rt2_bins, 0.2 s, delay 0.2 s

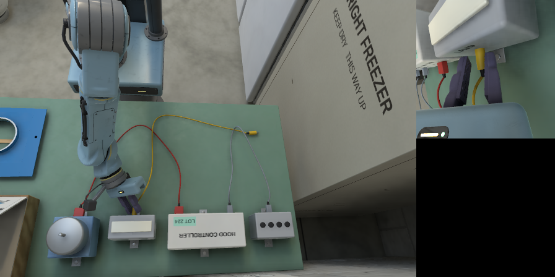R 619 141 845, 71 41 -58, 0 -82 -57, 20. Camera 743 259 1653, -39 12 -91, 3 99 12

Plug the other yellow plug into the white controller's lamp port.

0 115 135 143 124 124 141 185
